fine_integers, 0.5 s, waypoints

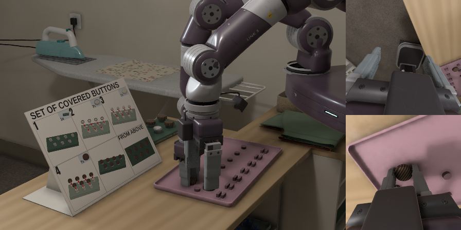R 391 -249 799, -1 0 -100, -82 -57 1, 37. L 535 191 1039, 0 0 -100, 0 -100 0, 94. Base. Camera 910 1104 1503, -31 -89 -33, -95 33 0
39115,-24866,79926,27747,-14621,-145,3737,53526,19122,103935,-31414,2,32,9400,0,0,0

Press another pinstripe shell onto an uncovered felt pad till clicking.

38675,-26069,84366,27749,-14625,-124,2722,53529,19127,103932,-31416,1,15,9400,-3,1,3
